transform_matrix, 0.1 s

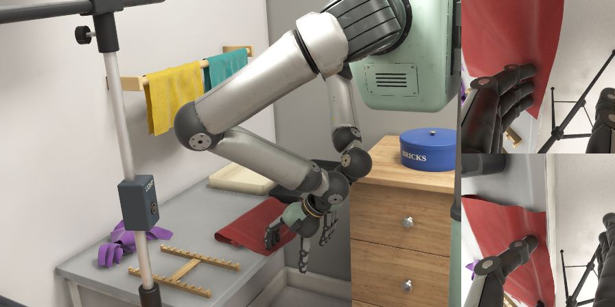R 349 -69 768, 65 2 -76, -76 0 -65, 72, tips 0 -9 145, 23 81 144, 0 80 144, -23 80 144. L 344 96 768, 65 1 -76, -76 -2 -65, 80, tips 0 86 140, 23 -11 147, 0 -12 147, -23 -12 147. Base. Camera -245 1092 1393, 55 -78 -31, -83 -55 -9
right matrix: 0.008 -0.761 0.649 0.349 -1.000 0.003 0.017 -0.069 -0.015 -0.649 -0.760 0.768; gripper: 0.072; thumb: 0.000 -0.009 0.145; index: 0.023 0.081 0.144; middle: 0.000 0.080 0.144; ring: -0.023 0.080 0.144
left matrix: 0.019 -0.758 0.652 0.344 -1.000 -0.019 0.007 0.096 0.007 -0.652 -0.758 0.768; gripper: 0.080; thumb: 0.000 0.086 0.140; index: 0.023 -0.011 0.147; middle: 0.000 -0.012 0.147; ring: -0.023 -0.012 0.147
base: 0.000 0.000 0.000

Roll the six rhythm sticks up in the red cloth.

right matrix: 0.008 -0.762 0.647 0.351 -1.000 0.003 0.016 -0.070 -0.014 -0.647 -0.762 0.765; gripper: 0.081; thumb: 0.000 -0.020 0.148; index: 0.023 0.080 0.144; middle: 0.000 0.080 0.143; ring: -0.023 0.079 0.144
left matrix: 0.019 -0.762 0.648 0.344 -1.000 -0.018 0.008 0.097 0.006 -0.648 -0.762 0.766; gripper: 0.078; index: 0.023 -0.010 0.147; middle: 0.000 -0.010 0.147; ring: -0.023 -0.010 0.147
